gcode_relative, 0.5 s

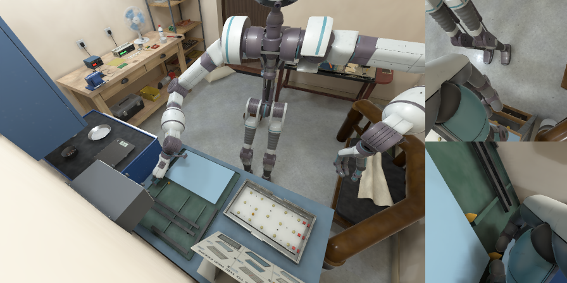R 643 -494 13, 10 -47 -87, 100 5 8, 6, tips 24 39 133, 26 77 135, 9 54 93. L 417 461 204, 39 24 -89, 67 58 45, 25, tips 22 -36 153, 30 -81 154, 6 -81 155. Base. Camera 1038 142 992, -59 -33 -74, -38 92 -10

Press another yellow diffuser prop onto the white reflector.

T1 G91 G1 X0.0 Y0.0 Z0.0 A0.0 B0.0 C0.0 S0.0
T1 M100 (thumb) 0.0 5.5 0.0
T1 M100 (index) 1.1 -8.7 0.1
T2 G91 G1 X0.0 Y0.0 Z0.0 A0.0 B0.0 C0.0 S24.6
